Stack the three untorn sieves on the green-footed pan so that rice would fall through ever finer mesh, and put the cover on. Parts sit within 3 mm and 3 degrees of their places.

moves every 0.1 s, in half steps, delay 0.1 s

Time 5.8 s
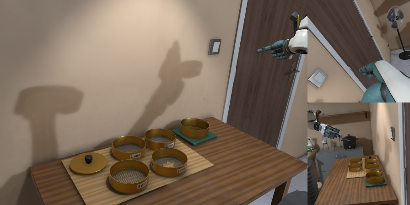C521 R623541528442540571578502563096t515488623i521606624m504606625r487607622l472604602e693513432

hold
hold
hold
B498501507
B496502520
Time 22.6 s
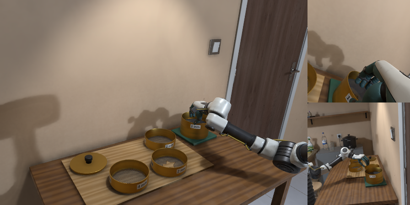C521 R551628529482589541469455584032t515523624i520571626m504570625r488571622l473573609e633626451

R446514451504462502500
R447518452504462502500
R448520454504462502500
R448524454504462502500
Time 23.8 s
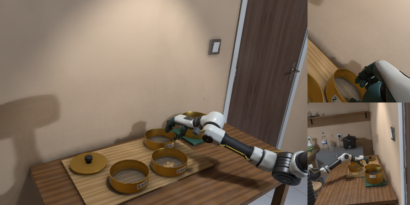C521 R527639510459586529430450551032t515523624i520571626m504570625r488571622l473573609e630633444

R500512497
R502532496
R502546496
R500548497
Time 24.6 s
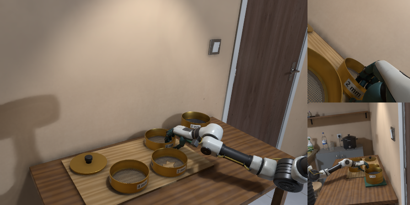C521 R527653510459587529430450551025t515526624i521566626m504567625r488567622l473570609e630637439

R506496495t500504500i500494500m500495500r500495500l500495500
R505494494t500504500i500494500m500495500r500495500l500498500
Rt500504500i500494500m500495500r500495500l500501500
Rt500504500i500494500m500495500r500495500
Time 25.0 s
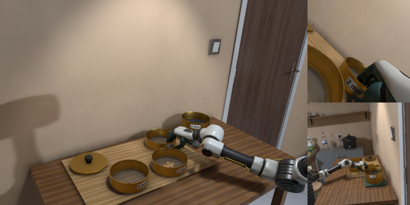C521 R528653509459587529430450551015t515531624i521560626m504561625r488561622l473567609e631637439

R503496498t500504500i500494500m500495500r500495500
Rt500504500i500494500m500495500r500495500
Rt500504500i500498499m500495500r500495500
Rt499500500m500495500r500495500
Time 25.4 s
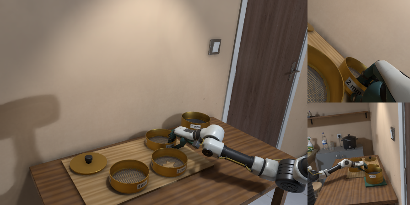C521 R528653509459586529430450551007t515534625i521556626m504555625r488556622l473569609e631637440

Rt500503499i500495498m500500499r500493500
R500496497t500508498i499493499m500500499
Rt501511497i499492499m500500499r500497499
Ri499493498r500497498
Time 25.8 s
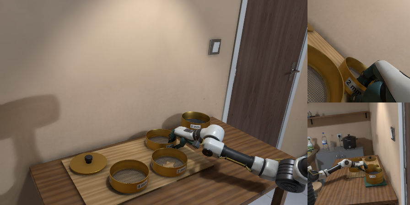C521 R528653509459587529430450551005t515534625i521555626m504553625r487551623l472569609e631637440

Rt501512496i500491497
Ri500492497
Ri500495498r501498499
R500494497
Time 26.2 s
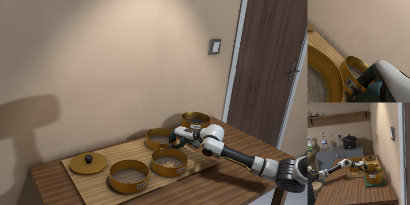C521 R528653509460587529430450551003t515535624i521552626m504553624r487551622l472569609e631637440

R500484497
R500468497
R502446499
R500430497t501514496i499493498m500499500
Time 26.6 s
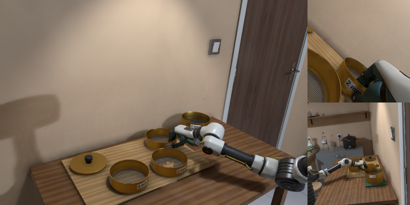C521 R528648509460587529430450552004t515534624i521553626m504553624r487552622l472569609e632636441

R500424497t501515495i499492497m500499499
R500428497i499491497
R502444496t501515495
R502460496i499493497r500497498
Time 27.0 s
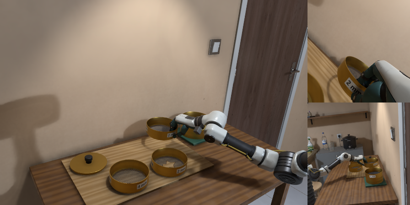C521 R528635509460587529430450551002t515535624i521552626m504551623r487552622l472569609e631632446

R500478497
hold
hold
hold
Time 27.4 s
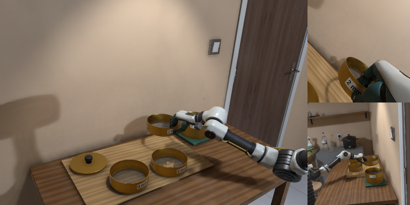C521 R528633509460587529430450551002t515535624i521553625m504552623r487552622l472569609e631631446

R510482503501508502500
R517470510501516502500
R527458520500524500500
R536454528499530498500
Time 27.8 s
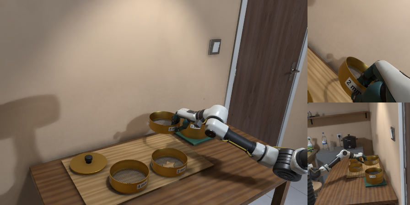C521 R532629512463587532436451559002t515535624i521553625m504552623r487552622l472569609e631630447

R545454536498536501500
R551460542498538501500
R555472544499538498500
R558480547499538498500
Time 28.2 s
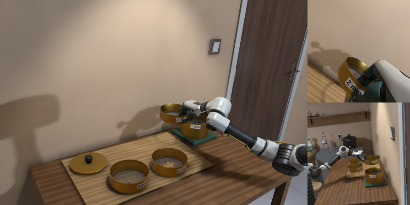C521 R542622521473588539453452575002t515536624i521553625m504552623r487552622l472569609e632626451

R558490547499536498500
R556496548500536500500
R554502545500536500500
R551506542499536498500
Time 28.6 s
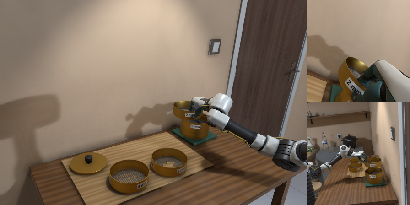C521 R554622532484589543474454585002t515536624i521553625m504552623r487552621l472569609e632624453

R541508532499528498500
R527506520500518500500
R513502508502510499500
hold
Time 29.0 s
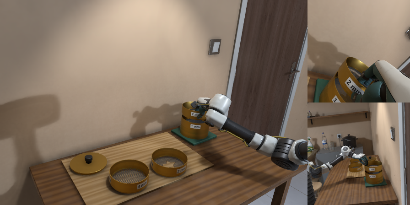C521 R561624537491590544487455589002t515536624i521553625m504552623r487551621l472569609e631623453

hold
hold
R500504497t500514495i500494498
R500514497
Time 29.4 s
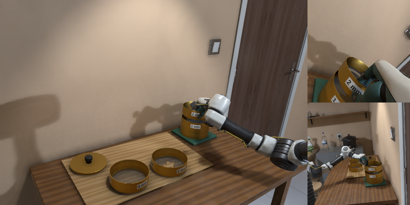C521 R560625537491589544487455589002t515536624i521553625m504552623r487552621l472569609e631624453

R499518496
R500512497
R502508496
R502506496500500500500
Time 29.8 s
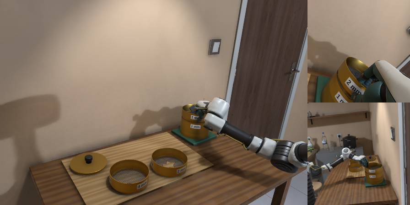C521 R560629537492589544487455589002t515536624i521553626m504552623r487552622l472569609e631625452

R502506496
R500504497
hold
R500496497
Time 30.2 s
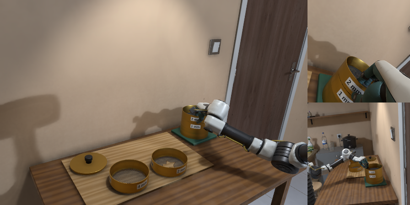C521 R560631537492590543487456589001t515536624i521553625m504552623r487552622l472569609e631626451

R502494496500500500500
hold
hold
R500498497t500510497i500495499
Rt500503499i500498499r500499500
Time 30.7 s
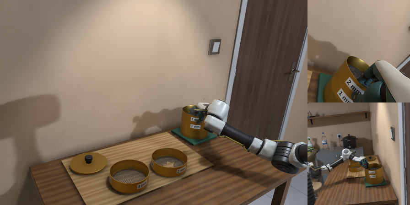C521 R560631537492590543487456589001t515536624i521553626m504552623r487552622l472569609e631626451

Rt500499500i500501500m500501500r500501500l500501500
Rt500497500i500503499m500504500r500504500l500504500
R502498499t500495500i500505500m500506500r500505500l500506500
Rt500485500i500515499m500515501r500516500l500508500
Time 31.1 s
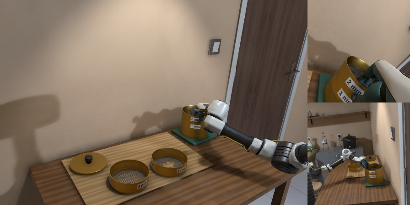C521 R560631537492590543487456589007t515533624i521556625m504555623r487555622l472573609e631626451

Rt500487500i500515500m500514502r501511499l501507500
Rt500493500i500511500m500511502r501510500l501502500
R502490496m500505501r500506500l501496500
R502474496l500494500
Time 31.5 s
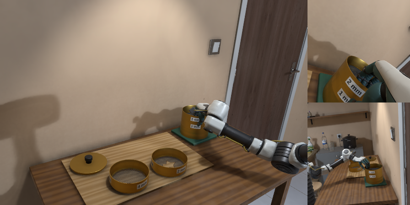C521 R560631537492590543487456589032t515522624i521570625m504569625r488568621l473577609e631626451

R499454496500498500500m500501500l500496500
R495434486500494500500m500501500
R486430471500490500500
R468456441501480502500
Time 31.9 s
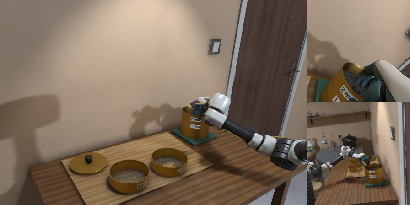C521 R559620535490590543484456588032t515523624i521570625m504570625r487570621l472573609e630623454

R451490414501470502500
R444510402503464500500
R441514402503464500500
R441516402501464502500
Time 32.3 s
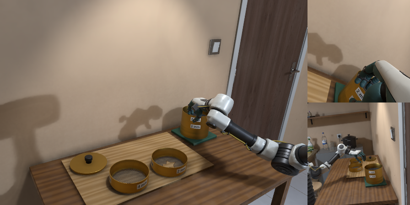C521 R547621516480589541464454581033t515523624i521570625m504570625r487570621l472573609e630629448

R442518403501464502500
R443518405501464502500
R442520403501464502500
R443520405501464502500
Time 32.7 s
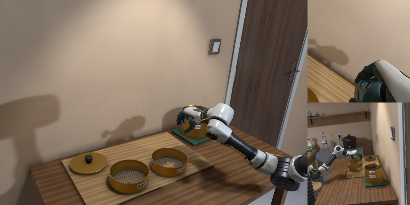C521 R534625496469588535445453569033t515523624i521570625m504570625r487570621l472573609e625638437

R443520405501464502500
R443518405501464502500
R443520405501464502500
R443520405501464502500
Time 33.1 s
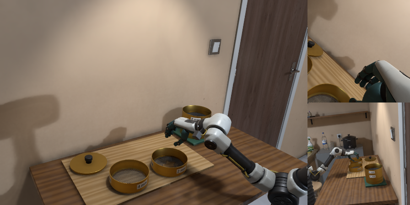C521 R522630476460588527429452552033t515523624i521570625m504570625r487570621l472573609e618645423

R443520405501464502500
R442520406502464503500
R444520409501464502500
R448518414501468502500
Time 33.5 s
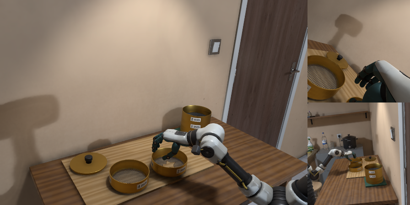C521 R509635456454587517419451531033t515523624i521570625m504570625r487570621l472573609e610647408

R456516425501472502500
R467512442501478502500
R478506461501484502500
R490502480
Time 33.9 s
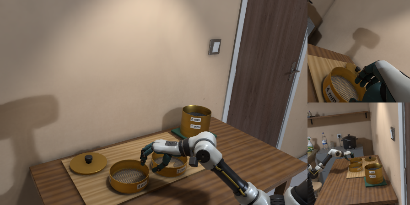C521 R502638444451586510415450517033t515523624i521570625m504570625r487570621l472573609e606647401

hold
R500496497
hold
R500500497
R499518498499500498500
R498536501497500500500
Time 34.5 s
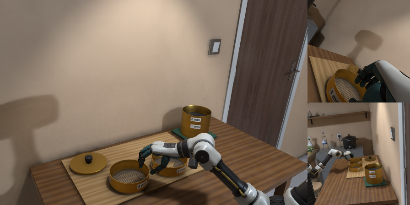C521 R501639443451586510415450516033t515523624i521570625m504570625r487570621l472573609e606647400

R500548500
R502550499
R500544497
R500534497t500504500i500495500m500495500r500495500l500495500
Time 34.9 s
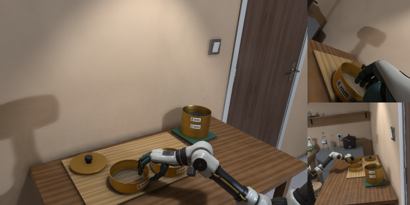C521 R501649443451587509415450517033t515523624i521570625m504570625r487570621l472573609e609649399

R505518496
R508502497i500495500m500495500r500495500l500495500
R508496497t500503500i500495500m500495500r500495500l500495500
R508496497t499503500i500495500m500495500r500495500l500495500
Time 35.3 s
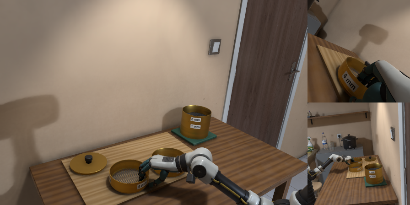C521 R501653443451587509415450517024t516527624i521565625m504565625r487565621l472568609e611650399

Ri500495500m500495500r500495500l500498500
Rt500503500i500495500m500495500r500495500l500501500
Rt500504500i500495500m500495500r500495500
Ri500495500m500495500r500495500l500501500
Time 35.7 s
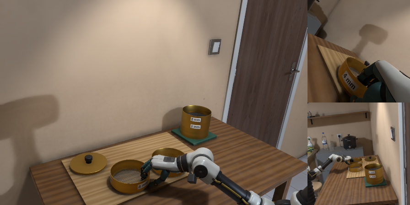C521 R502653443451587509415450517015t515530624i521559626m504559625r487559622l472566609e612650399

Rt500504500i500494500m500495500r500495500
Rt500504500i500494500m500495500r500495500
Ri500500499m500495500r500495500
Ri499496498m500499499r500494500
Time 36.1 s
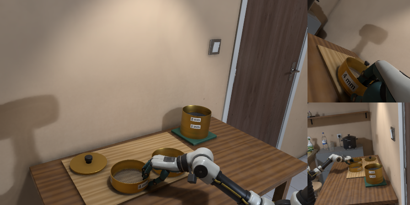C521 R502653443451587509415450517006t515533624i521555627m504553626r487553622l472567609e612650399

Rt501508498i499494498m500500499l500499500
Rt501510497m500500499r501497499
Ri500495499r501496498
Rt501511497i500493498m500498500l501499500
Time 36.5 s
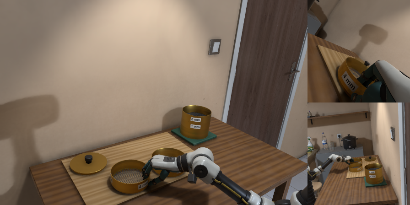C521 R502653443451587508415450517004t515534624i521554626m504552625r487551622l472566609e611650399

Rt500510497r501497499
hold
R500496497
R500486497
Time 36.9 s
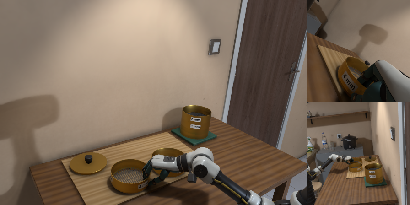C521 R502653443451587508415450517003t515534624i521553626m504550625r488550623l472565609e611650399

R500470497
R502446499
R502432499t501514496m500499499r500497498l500499500
R502424499t501515495i499492497
